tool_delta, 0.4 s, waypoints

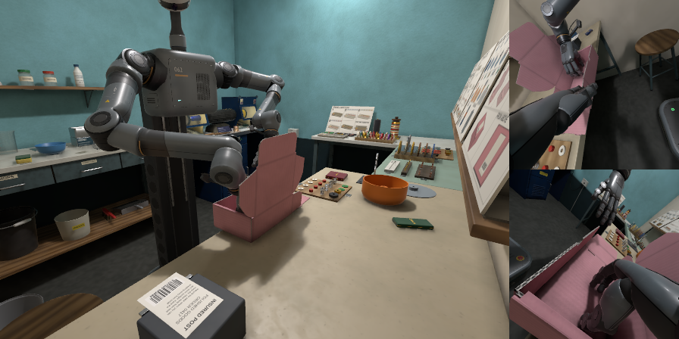R -10 364 659, 5 100 -3, 61 -1 79, 50, tips 17 13 124, 27 80 125, 6 80 124, -16 80 121. L 48 306 986, 1 99 12, 10 -12 99, 28, tips 63 -99 76, 33 -141 98, 6 -147 108, -22 -142 99. Base. Camera 1204, 0 30 96, 100 1 0

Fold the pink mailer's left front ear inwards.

R502499512500501500497t499505500i500503500m500500500r500500500 L498499501500500500472t483516517i497524520m500605484r508595501 B500500500
